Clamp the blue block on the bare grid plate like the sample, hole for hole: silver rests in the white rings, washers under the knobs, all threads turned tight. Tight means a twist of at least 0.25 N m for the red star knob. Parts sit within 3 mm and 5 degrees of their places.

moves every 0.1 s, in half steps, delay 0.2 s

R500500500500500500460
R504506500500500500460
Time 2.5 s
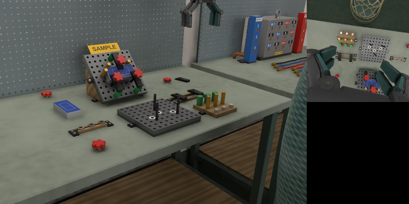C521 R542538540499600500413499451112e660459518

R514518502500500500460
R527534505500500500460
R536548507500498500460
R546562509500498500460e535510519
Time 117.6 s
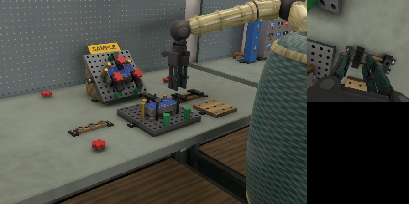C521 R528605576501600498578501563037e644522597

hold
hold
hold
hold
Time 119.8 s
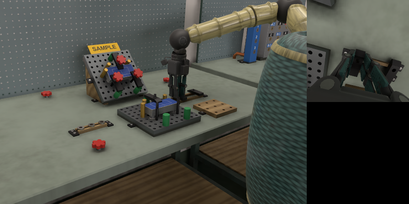C521 R528614576501600497578501563026e642525598

R500484500e504500500
R500468496e505492497
R499452474e503478492
R497444451e494468487
R495444427e486464484
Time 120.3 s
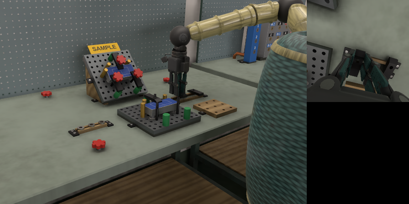C521 R528611576500600498578501563026e643524598

R494452412500498500500e479464483
R495462403e472464482
R494466401e467464480
R493470400e462464480
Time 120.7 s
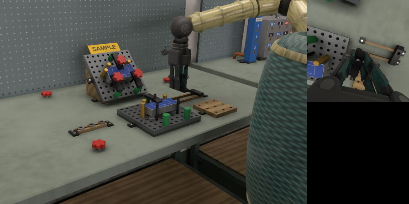C521 R527599559500600498578501563026e641517595

R493470400e459466479
R495472399e458466476
R495476405e458468476
R497488422e462476480
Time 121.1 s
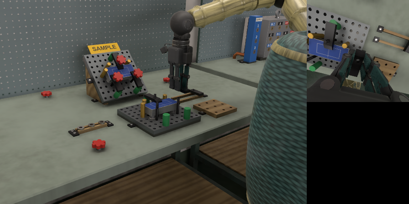C521 R526593537501600498578501563026e632509591

R496500444e469486486
R497510470e480498494
R498514492
R500514500
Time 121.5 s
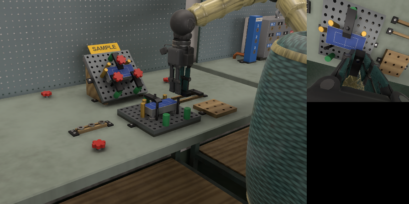C521 R525591522501600498577501563026e624503586

R500510500
hold
hold
hold
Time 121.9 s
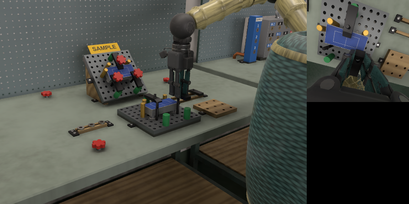C521 R525594522501600498578501563026e623504586

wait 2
R500500500
R500502500
R500504500
R499504498
R499504498
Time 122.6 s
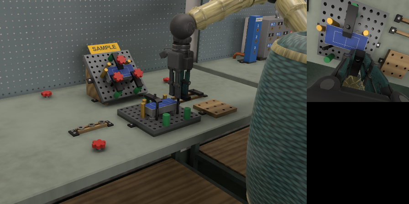C521 R525594522501600498578501563026e622504586

R502506499
R502508499
R500510500
R499510498
